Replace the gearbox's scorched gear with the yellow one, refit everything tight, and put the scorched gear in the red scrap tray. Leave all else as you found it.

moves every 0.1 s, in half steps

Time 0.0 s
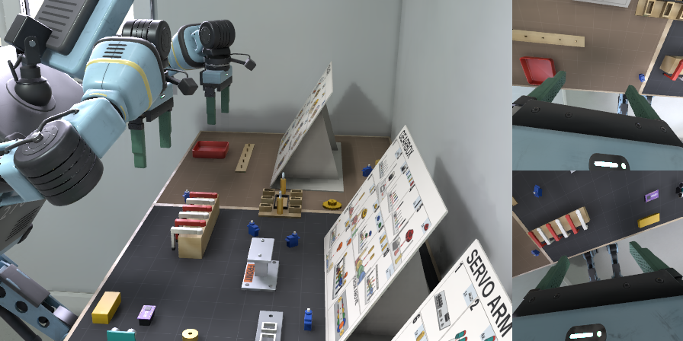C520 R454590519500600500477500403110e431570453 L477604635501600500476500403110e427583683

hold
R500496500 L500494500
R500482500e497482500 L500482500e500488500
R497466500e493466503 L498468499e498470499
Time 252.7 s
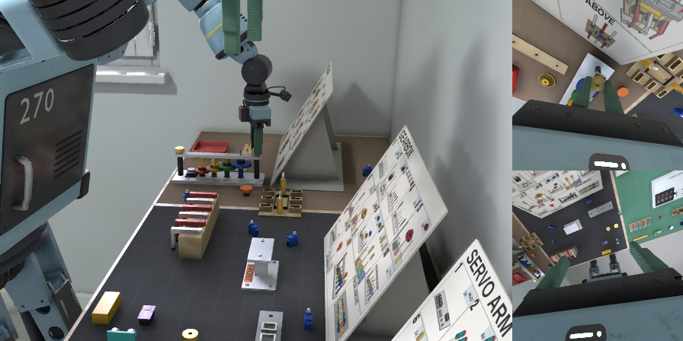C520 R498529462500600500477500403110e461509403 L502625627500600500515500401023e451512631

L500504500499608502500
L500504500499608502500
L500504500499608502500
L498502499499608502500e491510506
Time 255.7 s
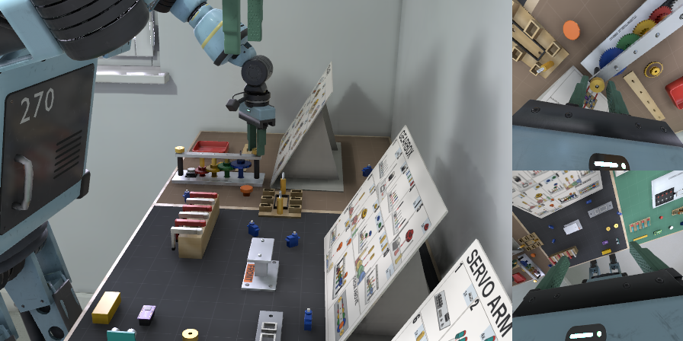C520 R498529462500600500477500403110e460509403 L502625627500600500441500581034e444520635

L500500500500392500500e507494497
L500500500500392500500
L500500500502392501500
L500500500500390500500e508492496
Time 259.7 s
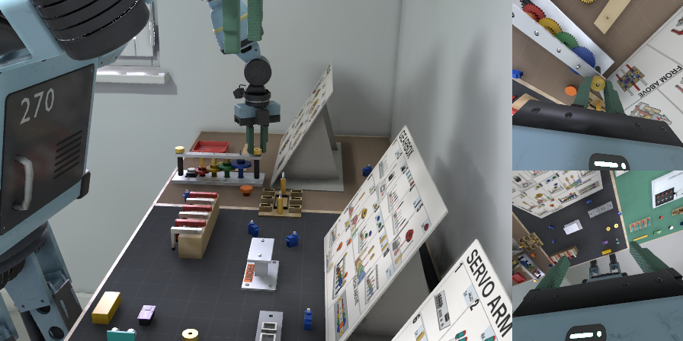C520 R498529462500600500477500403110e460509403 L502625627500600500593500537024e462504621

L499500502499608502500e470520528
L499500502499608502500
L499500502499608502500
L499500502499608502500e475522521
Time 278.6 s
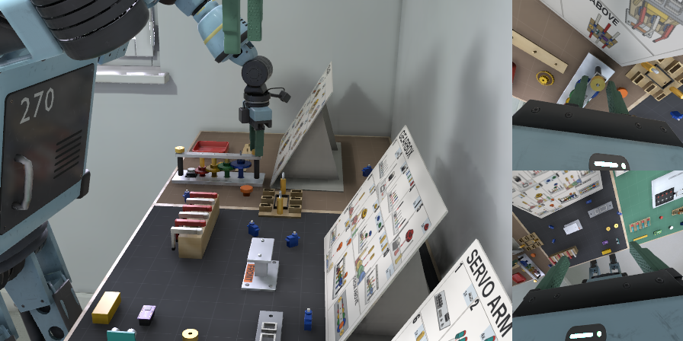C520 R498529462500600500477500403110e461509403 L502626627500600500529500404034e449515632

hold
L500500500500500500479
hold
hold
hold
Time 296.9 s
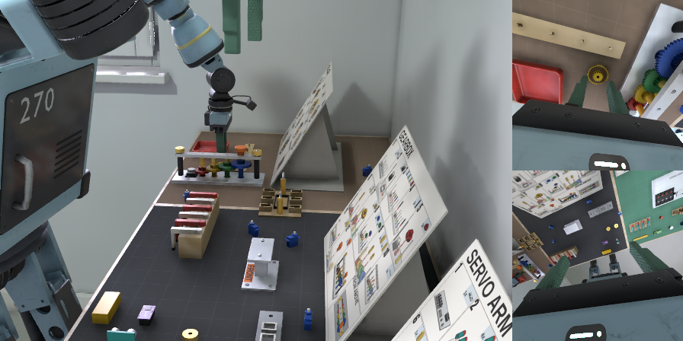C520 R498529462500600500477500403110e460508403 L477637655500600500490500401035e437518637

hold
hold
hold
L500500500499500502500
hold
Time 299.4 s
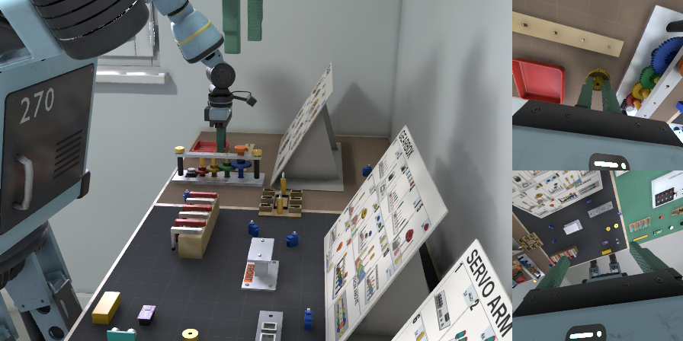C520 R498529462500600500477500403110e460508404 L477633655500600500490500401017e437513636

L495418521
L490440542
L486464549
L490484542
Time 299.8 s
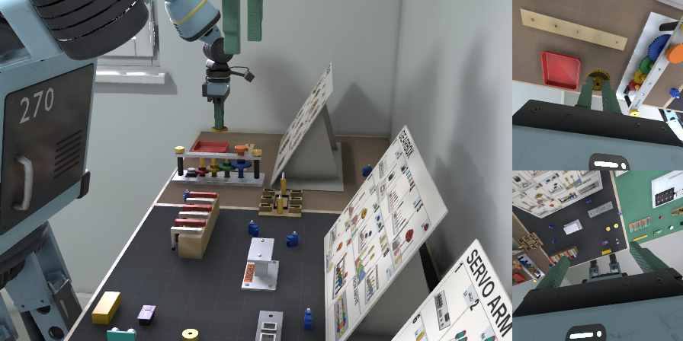C520 R498529462500600500477500403110e460508403 L475617663500600500490500401017e432504635

L490498537
L490504542
L486516554
L481534570
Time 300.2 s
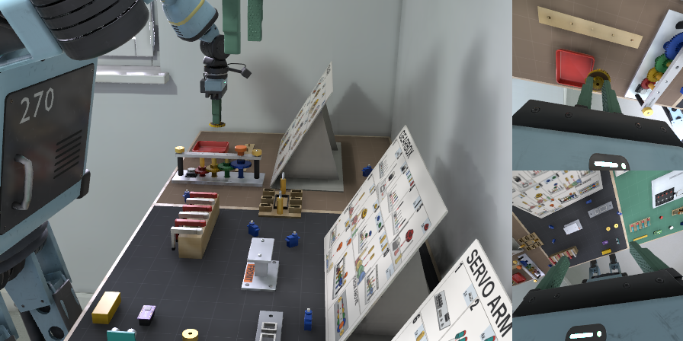C520 R498529462500600500477500403110e460508403 L473618672499600500490500401017e431509636

L482550573
L484560563501500498500
L488554543
L493538527
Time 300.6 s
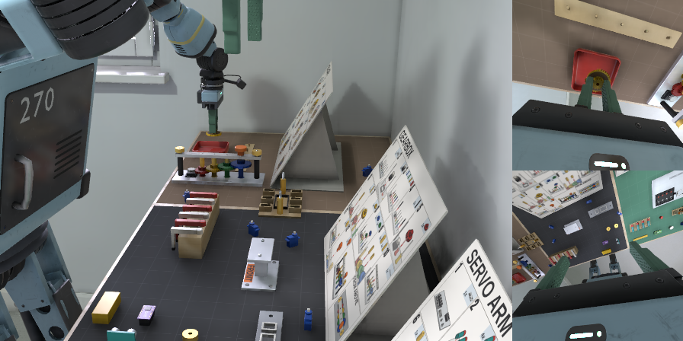C520 R498529462500600500477500403110e460508403 L470630686500600499490499401017e434525639

L495520516
hold
hold
L500500500
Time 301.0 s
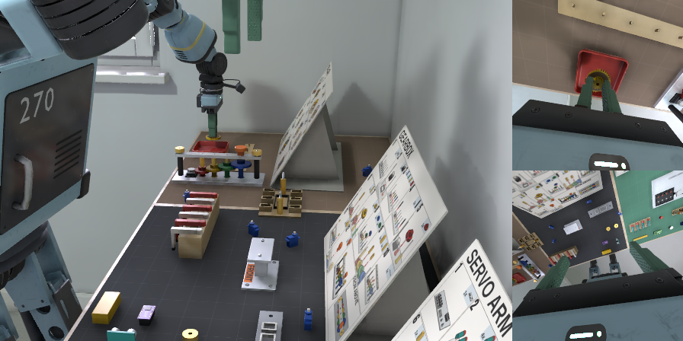C520 R498529462500600500477500403110e460508403 L469632688500600500490500401017e435528638

hold
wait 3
L498506496
L496516495
L495532494
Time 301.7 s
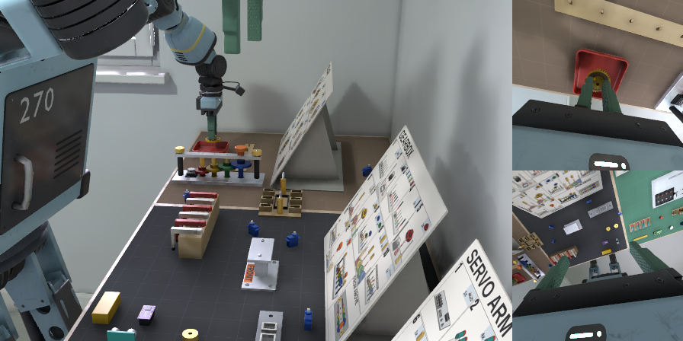C520 R498529462500600500477500403110e460508403 L469634687500600500490500401017e435529638

L496542495
L500540497
L500528500
L500520500
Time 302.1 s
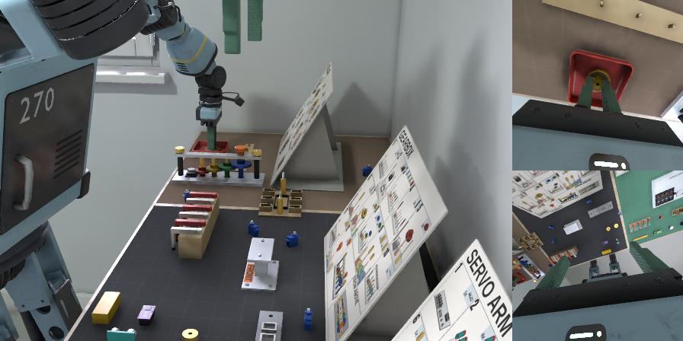C520 R498529462500600500477500403110e460508403 L468642687500600500490500401017e437535638

L500514500
L500508500
hold
hold
L498502499
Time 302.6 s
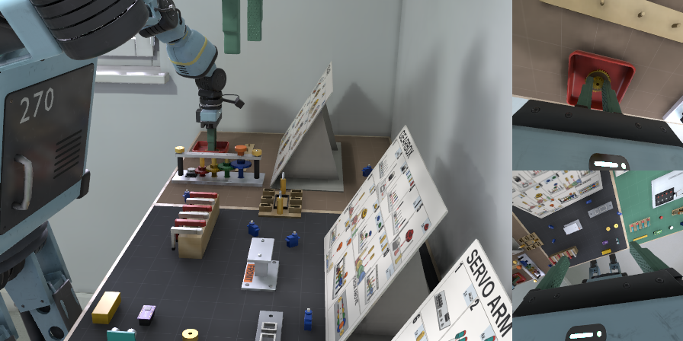C520 R498529462500600500477500403110e460508403 L468643687500600500490500400017e438537638

L498500499500500500515
L500500500500500500514
hold
hold
L500498500
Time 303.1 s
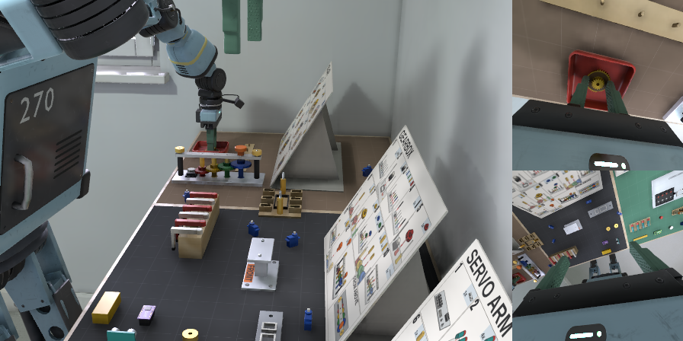C520 R498529462500600500477500403110e460508403 L468643687500600500490500401031e437537638

L500490500
L500476500
L500450500
L501430496
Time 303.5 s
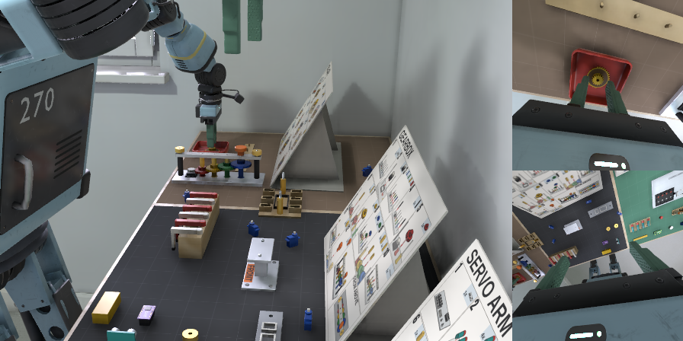C520 R498529462500600500477500403110e460508403 L468638687500600500490500401031e436531638

L503418482
L503416465499500502506
L507422446
L512434429
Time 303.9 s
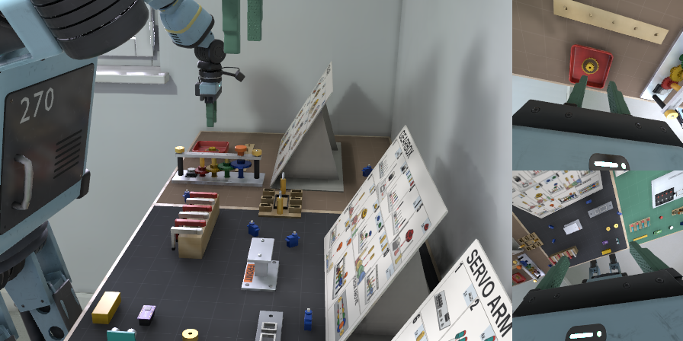C520 R498529462500600500477500403110e460508404 L469620679500600501490501401037e431513637

L513440423e492418477
L512442422e498422472
L513442421e498426469
L514442419e496430468
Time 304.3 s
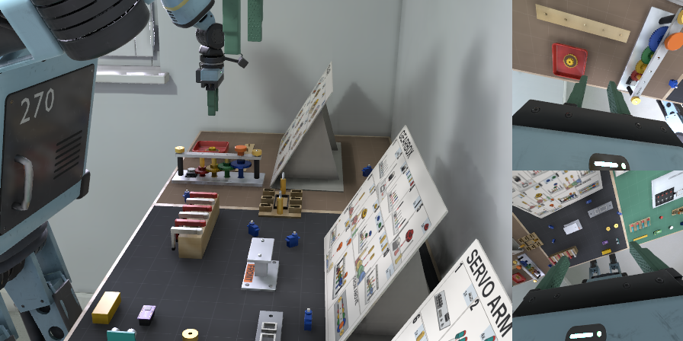C520 R498529462500600500477500403110e461509403 L472607662500600501490501401037e429495631

L513442421e496434465
L512444422e498438462
L513444421e499440457
L515444422e487448463
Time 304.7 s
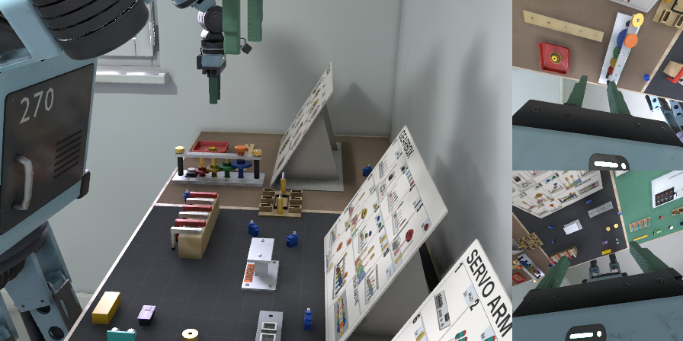C520 R498529462500600500477500403110e460508404 L474594645500600501490501401037e429480623

L512448429e478462472
L510454438e474472481
L507470456e478486489
L504482474e482494497
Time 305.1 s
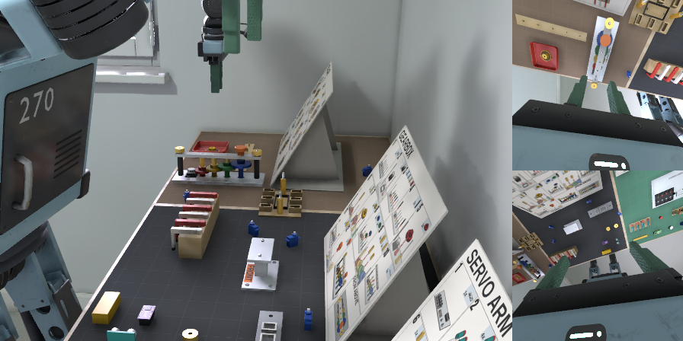C520 R498529462500600500477500403110e460508404 L476584631500600501490500401037e425474618

L501492488
hold
hold
hold
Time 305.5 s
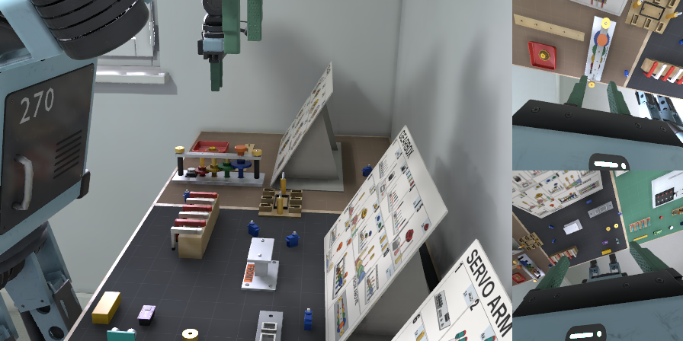C520 R498529462500600500477500403110e460508403 L477583630499600500490500401037e423474618

R500502500 L500502500
R503514500500500503500e507514497 L500512500e492520511
R506534499e517532493 L500528500500500503500e484544518
R506550499500500503500e525548489 L500542500e487560515
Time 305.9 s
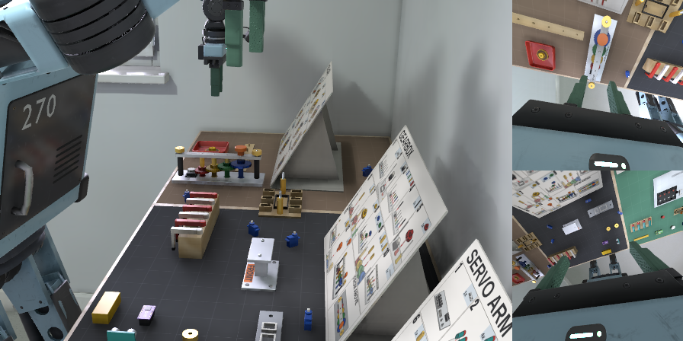C520 R499535462498600500477500403110e462512403 L476588630498600500490500401037e422478620

R503552500e522550486 L500550500500500503500e487564511
R500546500500500500500e519544487 L500550500e488560506
R497540500e517542490 L498544499e490552497
R497536500e515540493 L500538500e487548493
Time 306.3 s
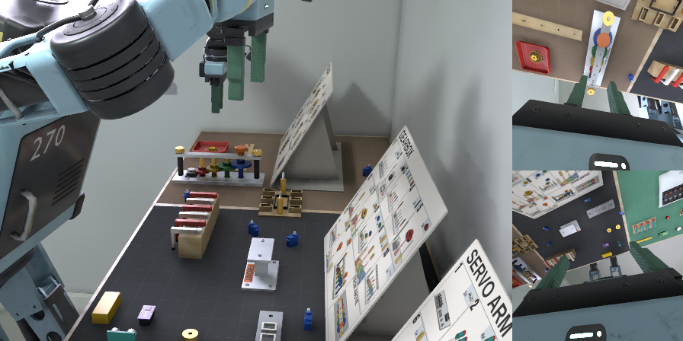C520 R499546462498600500477500403110e467523400 L476598630497600500490500401037e420491621

R497536500e512540494 L500538500500500497500e487548493
R497538500500500497500e511540495 L500540500e488550496
R497534500e509538494 L500538500e487550498
R497532500e507536497 L500538500e487550498
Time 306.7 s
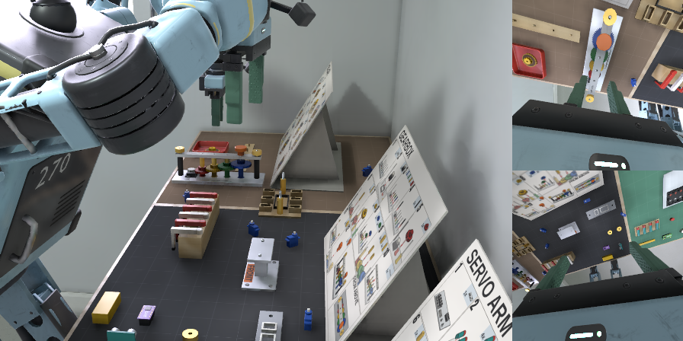C520 R498554462499600500477500403110e469532399 L477607630499600500490500401037e418503620

R497524500e507532500 L500530500500500497500e484548495
R497512500500500497500e503520502 L500516500e481536499
R499500502 Le489518502
L500500500
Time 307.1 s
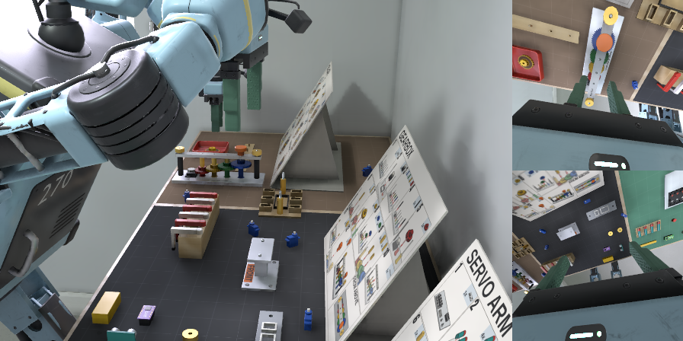C520 R498555462501600500477500403110e470536399 L476610630500600500490500401037e414510620

hold
hold
hold
R498502499 L500514500
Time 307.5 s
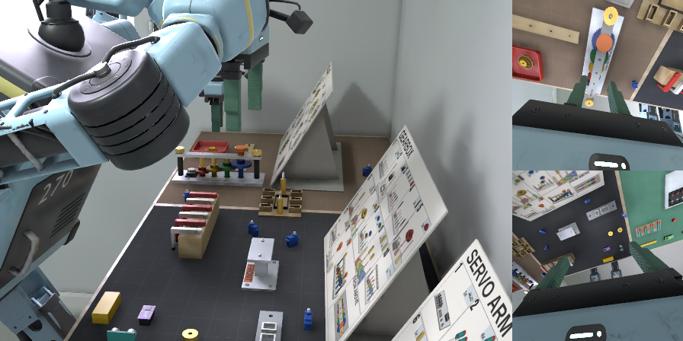C520 R498556462501600500477500403110e470536399 L477610630500600500490500401037e414510620

L502530501
L502548501
L502560501
L500562503
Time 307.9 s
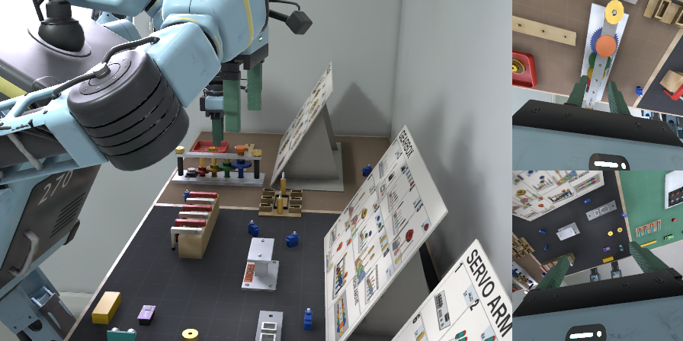C520 R498556462501600500477500403110e470536399 L477621630500600500490500401037e419514623

L500558503
L500546500
L500532497
L498516499
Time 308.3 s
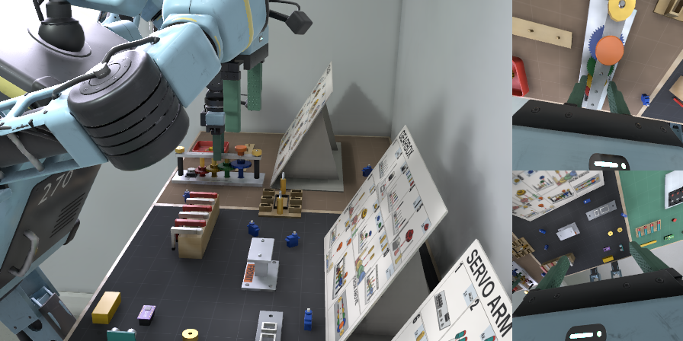C520 R498556462501600500477500403110e470536399 L477630630500600500490500401037e425518626

hold
hold
L500500500500500500473
hold
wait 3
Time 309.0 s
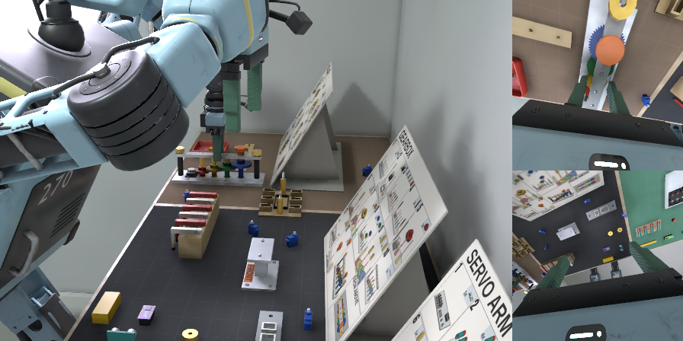C520 R498556462501600500477500403110e470536399 L477630630500600500490500401029e425518627

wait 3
L502498501
L502494501
L502486501
L502474501
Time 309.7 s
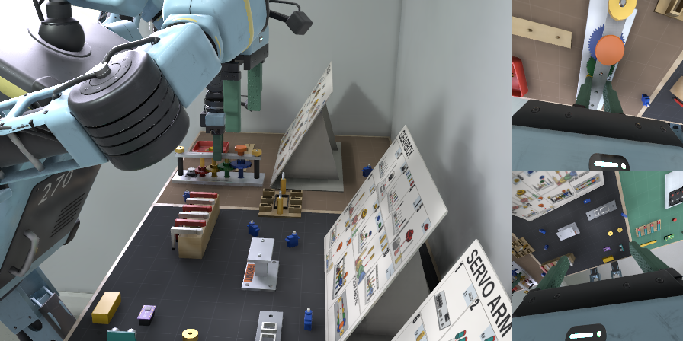C520 R498556462501600500477500403110e470536399 L477630630500600499490499401021e425518627

L500460500
L500442500
L500420497
L501414498
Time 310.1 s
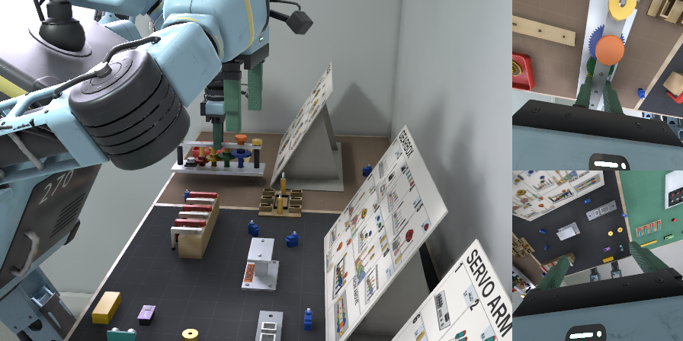C520 R498556462501600500477500403110e470536399 L477620630499600500490499401021e420514624

L501420498
L500432497
L501440496
L503458485
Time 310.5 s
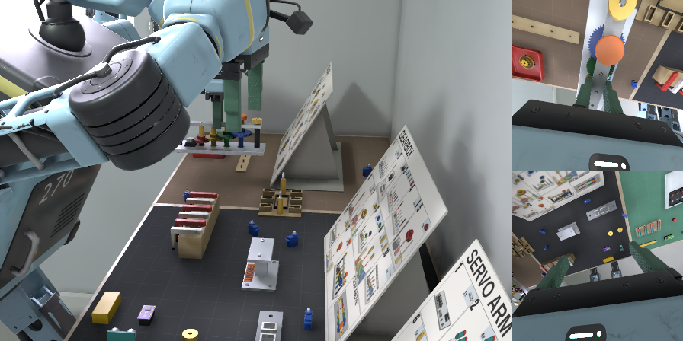C520 R498556462501600500477500403110e470536399 L477607630499600500490500401021e413509619

L505474476e491502499
L504484474e488514506
L504486481e491512506
hold
